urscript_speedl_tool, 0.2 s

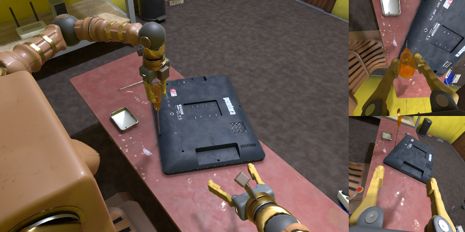R 140 627 355, -29 47 84, 92 -9 37, 100. L -64 600 647, 0 100 0, 67 0 75, 31. Camera 846, -1 74 68, 100 1 0

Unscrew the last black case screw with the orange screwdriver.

speedl(in_tool([0.000, 0.000, 0.000, 0.00, 0.00, 0.00]), a=5) # right
rq_move(0) # right
speedl(in_tool([-0.010, 0.000, -0.006, 0.01, 0.05, 1.86]), a=5) # left
rq_move(199) # left
